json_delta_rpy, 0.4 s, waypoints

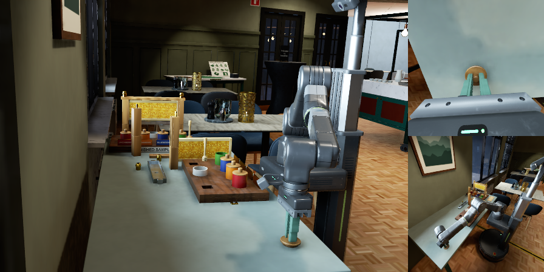R 365 649 27, 0 0 -100, -2 -100 0, 14. Base. Camera 820 1559 503, -22 -95 -22, -98 21 4

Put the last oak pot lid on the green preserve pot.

{"arm": {"position": {"x": 1.3, "y": -39.6, "z": 52.4}, "grip": 0.06}, "base": {"forward": -0.2, "left": -0.2, "turn_left": 0.0}}
